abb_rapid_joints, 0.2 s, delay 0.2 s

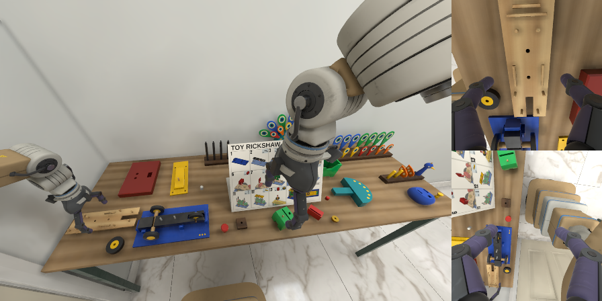R joints 141 21 -106 129 -61 37 17, 268 -148 1097, 0 1 -100, -100 -8 0, 85, tips 0 -51 146, 0 50 147. L joints 91 43 -123 64 -60 14 -65, 440 453 828, 0 0 -100, 100 0 0, 99, tips 0 58 146, 0 -57 147. Torso joints 524. Base. Head -7 41. Camera 104 -8 1402, 75 -9 -66, -12 -99 0
T_ROB_R: MoveAbsJ [140.6,21.0,-105.8,129.0,-60.8,37.1,16.7], vmax, fine, tool0;
T_ROB_R: g_MoveTo 84.7;
T_ROB_R: Set_thumb [0.0,-51.1,145.7];
T_ROB_R: Set_index [0.0,50.2,146.7];
T_ROB_L: MoveAbsJ [91.4,43.1,-123.5,64.1,-59.6,14.2,-65.0], vmax, fine, tool0;
T_ROB_L: g_MoveTo 98.5;
T_ROB_L: Set_thumb [0.0,58.0,146.1];
T_ROB_L: Set_index [0.0,-57.1,147.1];
Set_torso [524.0];
Set_base [0.0,0.0,0.0];
Set_head [-7.1,40.9];

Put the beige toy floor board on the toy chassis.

T_ROB_R: MoveAbsJ [140.6,21.0,-105.8,129.0,-60.8,37.2,16.7], vmax, fine, tool0;
T_ROB_R: Set_thumb [0.0,-51.0,145.7];
T_ROB_L: MoveAbsJ [90.6,43.1,-123.2,62.7,-59.2,14.1,-66.2], vmax, fine, tool0;
T_ROB_L: g_MoveTo 99.2;
T_ROB_L: Set_thumb [0.0,58.3,146.1];
T_ROB_L: Set_index [0.0,-57.6,147.0];
